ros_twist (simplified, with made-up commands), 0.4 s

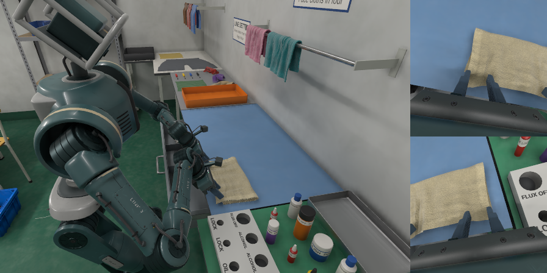R 420 -105 841, 57 0 -82, -1 -100 -1, 37. L 419 83 841, 58 1 -82, 1 -100 0, 37. Base. Camera 239 -727 1472, 18 84 -52, 98 -21 0

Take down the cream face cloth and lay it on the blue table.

right_twist: {linear: {x: 0.000, y: -0.005, z: -0.026}, angular: {x: -0.02, y: 0.00, z: 0.02}}
right_gripper: {position: 0.033}
left_twist: {linear: {x: -0.003, y: 0.005, z: -0.024}, angular: {x: 0.00, y: 0.00, z: 0.00}}
left_gripper: {position: 0.033}
cmd_vel: {linear: {x: 0.000, y: 0.000}, angular: {z: 0.000}}
